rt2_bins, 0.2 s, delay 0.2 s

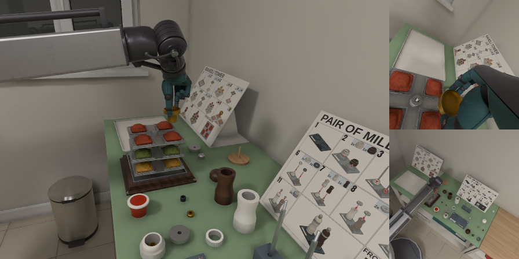R 753 312 221, 0 0 -100, 15 99 0, 46, tips 15 16 122, 24 76 123, 6 76 123, -7 29 65, -17 31 57. Base. Camera 780 -378 452, 6 92 -40, 100 -5 4

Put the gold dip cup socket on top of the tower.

0 117 128 127 128 126 134 170 128 128 128 128 128 128 128 128 128 128 128 128 128 128 128 128 128 128
